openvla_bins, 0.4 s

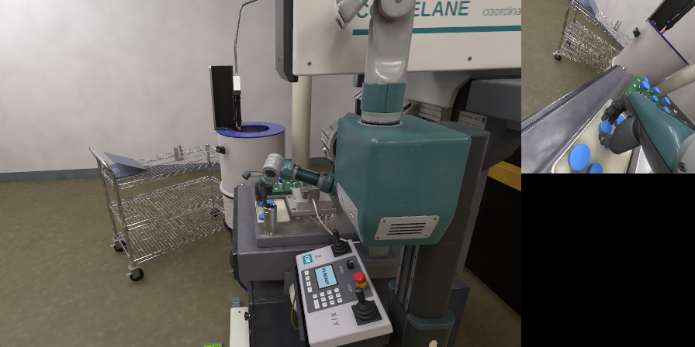R 6 122 1257, 3 93 36, -33 -33 89, 19, tips 15 30 124, 23 63 126, 6 65 125, -9 40 61, -21 40 55. Base. Camera 610, -3 -93 -36

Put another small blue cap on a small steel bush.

145 83 143 128 114 123 12 128 128 128 128 128 128 128 128 128 127 129 126 128 129 126 128 128 128
